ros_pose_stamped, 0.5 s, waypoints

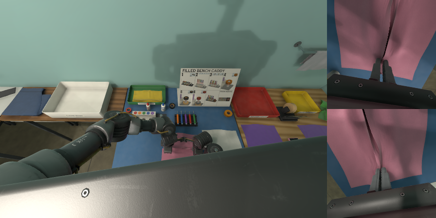R 270 -237 13, 0 0 -100, 98 -21 0, 3. L 306 -66 13, 0 0 -100, -98 22 0, 8. Camera 116 -9 845, 51 -7 -86, -14 -99 0
right_pose: {position: {x: 0.2703, y: -0.2375, z: 0.0133}, orientation: {x: -0.779, y: -0.627, z: -0.001, w: 0.000}}
right_gripper: {position: 0.0030}
left_pose: {position: {x: 0.3062, y: -0.0662, z: 0.0133}, orientation: {x: 0.625, y: -0.781, z: 0.000, w: 0.002}}
left_gripper: {position: 0.0078}

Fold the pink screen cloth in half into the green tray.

right_pose: {position: {x: 0.2699, y: -0.2381, z: 0.0243}, orientation: {x: -0.779, y: -0.626, z: -0.002, w: -0.001}}
right_gripper: {position: 0.0017}
left_pose: {position: {x: 0.3077, y: -0.0659, z: 0.0249}, orientation: {x: 0.628, y: -0.778, z: 0.004, w: -0.002}}
left_gripper: {position: 0.0038}
